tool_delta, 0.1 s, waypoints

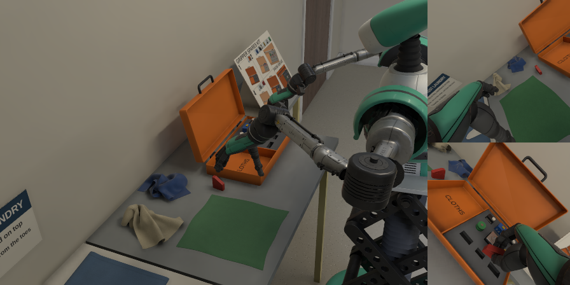R 197 928 1713, -2 100 3, -98 -3 19, 9, tips 15 35 125, 23 60 125, 6 59 125, -10 43 56, -22 42 51. L 30 776 1147, 0 100 0, 90 0 -43, 96, tips 15 12 123, 21 -106 124, 4 -106 125, -13 -107 122, -28 -104 102. Base. Camera 1838, -3 51 86, 100 6 0

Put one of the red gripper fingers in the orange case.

R470491506500500515491t500514496i499494498m500492496r500500500l500500500 L499500500
